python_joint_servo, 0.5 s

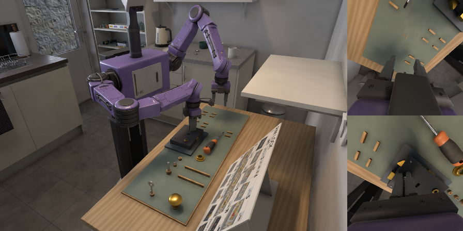R joints 87 18 90 104 -58 -109 -118, 405 27 62, 0 0 -100, 86 -51 0, 8. L joints 162 24 10 124 -21 -55 -12, 417 244 117, 0 0 -100, -83 -56 0, 52. Torso joints 733. Base. Camera 983 -720 679, -59 63 -50, 74 67 -3
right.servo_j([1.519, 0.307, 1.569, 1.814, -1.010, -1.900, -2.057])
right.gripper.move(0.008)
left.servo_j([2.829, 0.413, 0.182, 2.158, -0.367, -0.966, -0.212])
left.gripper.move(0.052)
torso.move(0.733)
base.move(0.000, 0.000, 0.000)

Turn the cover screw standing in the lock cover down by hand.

right.servo_j([1.708, 0.284, 1.391, 1.809, -0.962, -1.686, -0.925])
right.gripper.move(0.000)
left.servo_j([2.826, 0.413, 0.181, 2.158, -0.369, -0.963, -0.213])
torso.move(0.734)
